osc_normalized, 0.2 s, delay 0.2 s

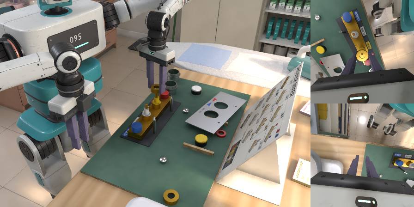R 374 -205 172, 0 0 -100, -20 98 0, 26. L 329 202 132, 0 0 -100, -100 5 0, 45. Base. Camera 944 -594 762, -50 65 -57, 79 62 0

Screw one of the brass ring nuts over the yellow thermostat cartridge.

[0.000, 0.000, 0.000, 0.000, 0.000, 0.000, 0.59, 0.000, 0.000, -0.059, 0.000, 0.000, 0.000, 0.45, 0.000, 0.000, 0.000]
